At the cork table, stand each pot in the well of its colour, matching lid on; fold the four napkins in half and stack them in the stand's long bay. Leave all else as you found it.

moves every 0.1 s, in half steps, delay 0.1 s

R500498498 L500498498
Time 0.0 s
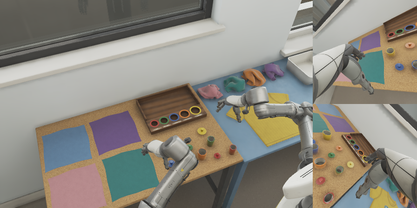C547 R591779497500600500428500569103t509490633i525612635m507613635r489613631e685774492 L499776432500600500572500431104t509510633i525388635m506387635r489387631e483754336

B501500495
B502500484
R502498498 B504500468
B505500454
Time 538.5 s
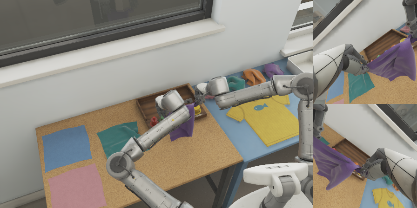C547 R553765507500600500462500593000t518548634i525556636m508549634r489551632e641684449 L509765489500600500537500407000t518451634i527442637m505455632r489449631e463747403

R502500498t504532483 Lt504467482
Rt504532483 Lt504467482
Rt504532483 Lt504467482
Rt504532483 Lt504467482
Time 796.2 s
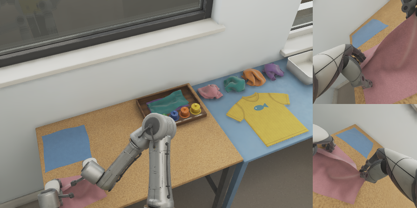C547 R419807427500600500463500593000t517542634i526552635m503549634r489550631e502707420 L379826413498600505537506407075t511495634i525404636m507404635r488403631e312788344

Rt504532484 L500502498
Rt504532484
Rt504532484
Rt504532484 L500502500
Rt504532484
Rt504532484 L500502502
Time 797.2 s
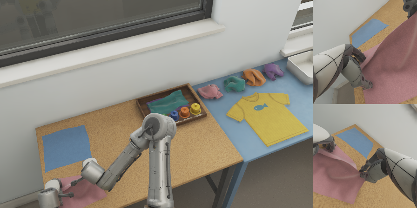C547 R419807427500600500463500593000t517542634i526552635m503549634r489549631e501707420 L379827414498600505536505407077t511497633i525404636m507404635r488403631e312788344

Rt504532484 L496500510
Rt504532484 L496502510t501494500
Rt504532484 L496502510t501494500
Rt504532484 L496502510t501493500
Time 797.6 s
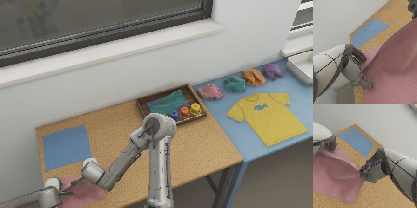C547 R419807427500600500463500593000t517542634i526552635m503549634r489549631e501707420 L378827417498600505537505407078t511498634i525404636m507404635r488403631e312788344

Rt504532484 L496502510t501493501
Rt504532484 L496502510
Rt504532484 L494502510t501493501
Rt504532484 L494504510t501492500
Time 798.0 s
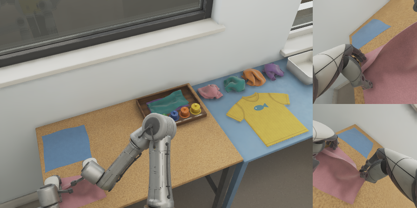C547 R419807427500600500463500593000t517542634i526552635m503549634r489549631e501707420 L377827419498600505536505407077t511497634i525404636m507404635r488403631e313787345

Rt504532484 L496504508
Rt504532484 L498502506t501491500
Rt504532484 L498502504t501491500
Rt504532484
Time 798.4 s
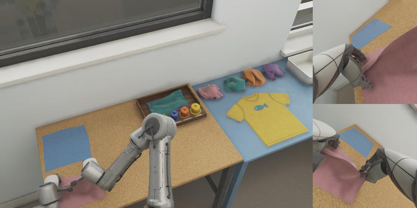C547 R419807427500600500463500593000t517542634i526552635m503549634r489549631e501707420 L377827421498600504536505407076t511496634i525404636m507404635r488403631e313787345

Rt504532484
Rt504532484
Rt504532484
Rt504532484 Lt501494501
Rt504532484
Rt504532484
Rt504532484 L500504500
Rt504532484 Lt501495500
Rt504532484
Rt504532484 Lt501495500
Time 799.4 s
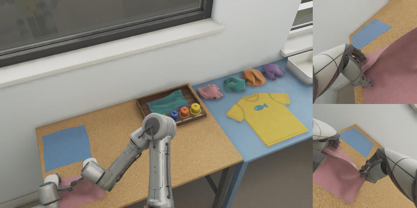C547 R419807427500600500463500593000t517542634i526552635m503549634r489549631e501707420 L376827421498600505536505407074t511494634i525404636m507404635r488403631e313787345

Rt504532484
Rt504532484 Lt501495500
Rt504532484
Rt504532484 Lt501496500
Rt504532484
Rt504532484
Rt504532484 Lt501496501
Rt504532484
Rt504532484
Rt504532484
Rt504532484
Rt504532484
Rt504532484 Lt501497500
Rt504532484
Rt504532484
Rt504532484
Rt504532484
Rt504532484
Rt504532484
Rt504532484
Rt504532484 Lt500497500
Rt504532484
Rt504532484
Rt504532484 Lt500498500
Rt504532484
Rt504532484
Rt504532484
Rt504532484
Rt504532484
Rt504532484
Rt504532484
Rt504532484
Rt504532484
Rt504532484
Rt504532484
Rt504532484
Rt504532484
Rt504532484 Lt500498501
Rt504532484
Rt504532484
Rt504532484
Rt504532484
Rt504532484
Rt504532484 Lt500499500
Rt504532484
Rt504532484 Lt500499499
Rt504532484
Rt504532484 L500504498
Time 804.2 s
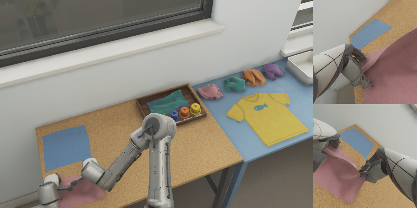C547 R419807427500600500463500593000t517542634i526552635m503549634r489549631e501707420 L376827421498600505536505407075t511495634i525404636m507404635r488403631e313787345

Rt504532484
Rt504532484
Rt504532484
Rt504532484
Rt504532484 Lt500498501
Rt504532484
Rt504532484
Rt504532484
Rt504532484
Rt504532484
Rt504532484
Rt504532484
Rt504532484
Rt504532484
Rt504532484
Rt504532484
Rt504532484 Lt500499500
Rt504532484
Rt504532484
Rt504532484
Rt504532484
Rt504532484
Rt504532484 Lm500501500r500501500
Rt504532484 Lt501496500i500504500m500505500r500505500
Rt504532484 L500502498
Rt504532484 L500500498t501495500i500504500m500505500r500505500
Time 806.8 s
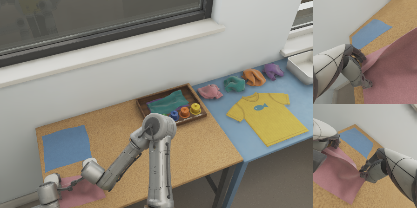C547 R419807427500600500463500593000t517542634i526552635m503549634r489549631e501707420 L376827421498600505536505407072t511495634i525406636m507407635r488406631e313787345

Rt504532484 L500498498502498500500t501495500i500504500m500505500r500505500
Rt504532484 L502494496500498500500t501495500i500504500m500505500r500505500
Rt504532484 L502492494t501495500i500504500m500505500r500505500
Rt504532484 L504492494498500500500t501495500i500505500m500505500r500505500
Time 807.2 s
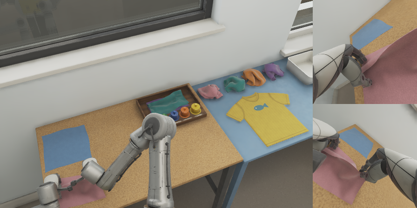C547 R419807427500600500463500593000t517542634i526552635m503549634r489549631e502707420 L376826421498600504537505407061t512489634i525411636m507413635r488412631e313787345

Rt504532484 L504494492498500498500t501495500i500505500m500505500r500505500
Rt504532484 L504496492498500498500t501495500i500505500m500505500r500505500
Rt504532484 L504498490496500498500t501496500i500505500m500505500r500505500
Rt504532484 L506498492t501496500i500505500m500505500r500505500
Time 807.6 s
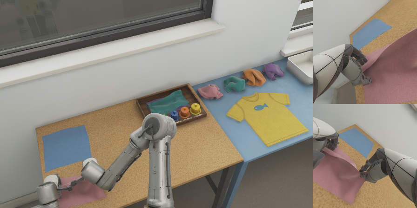C547 R419807427500600500463500593000t517542634i526552635m503549634r489549631e502707420 L377825419499600503537503407049t513483634i525417636m507419635r488419631e313787345

Rt504532484 L504498492498500500500t501496500i500506500m500505500r500505500
Rt504532484 Lt501496500i500506500m500505500r500505500
Rt504532484 L502498496t501496500i500506500m500505500r500505500
Rt504532484 Lt501496500i500506500m500505500r500505500
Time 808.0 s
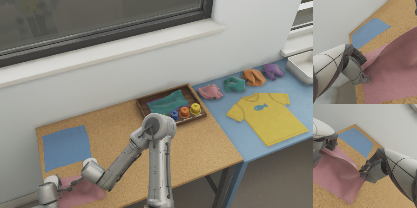C547 R419807427500600500463500593000t517542634i526552635m503549634r489549631e502707420 L377825418499600501537501407037t514479634i524424636m507426635r488425631e313786345

Rt504532484 Lt501496501i500506500m500505500r500505500
Rt504532484 Lt501496501i500506500m500505500r500505500
Rt504532484 Lt501496500i500506500m500505500r500505500
Rt504532484 Lt501494500i500506500m500505500r500505500
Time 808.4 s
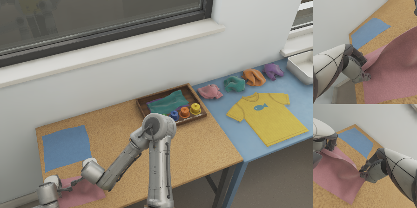C547 R419807427500600500463500593000t517542634i526552635m503549634r489549631e502707420 L378825418499600501537501407025t515474635i525432636m507432635r488432631e313786345

Rt504532484 Lt501494500i500506500m500505500r500505500
Rt504532484 Lt501495500i500506500m500505500r500505500
Rt504532484 Lt501495500i500507500m500505500r500505500
Rt504532484 Lt501495500i500507500m500505500r500505500
